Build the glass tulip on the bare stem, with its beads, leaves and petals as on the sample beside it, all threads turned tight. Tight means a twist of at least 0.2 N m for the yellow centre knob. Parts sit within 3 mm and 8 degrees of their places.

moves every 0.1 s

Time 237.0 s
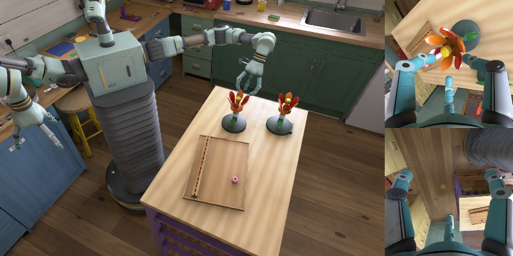C547 R366662392500600500587500549142t500418647i571541647m429541647e305601427 L562688494471591470524537590059t500538646i532481646m468482646e535650565

L433473504523500477500
L436475508522499478500
L446478511518499483500
L456481511513500488500
L468485510508500493500
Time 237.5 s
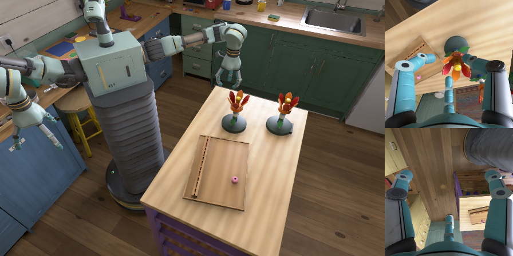C547 R366662391500600500587500549142t500418647i571541647m429541647e305601427 L540679497497600496528505596060t500538646i533481646m467481646e534647565

L478489507
L487493505
hold
hold
hold
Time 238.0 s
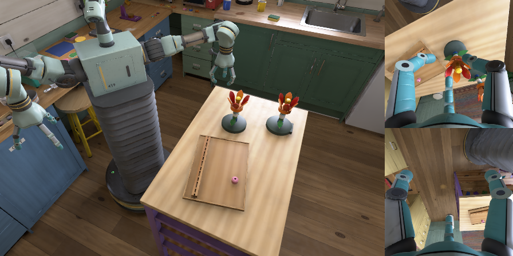C547 R366662392500600500587500549142t500418647i571541647m429541647e305601427 L535677499501600500529500596060t500538646i533481646m467481646e534645564

hold
hold
hold
hold
hold
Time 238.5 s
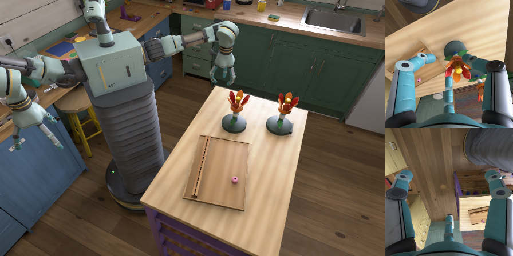C547 R366662391500600500587500549142t500418647i571541647m429541647e305601427 L535677499500600500529500596060t500538646i533481646m467481646e534645564

hold
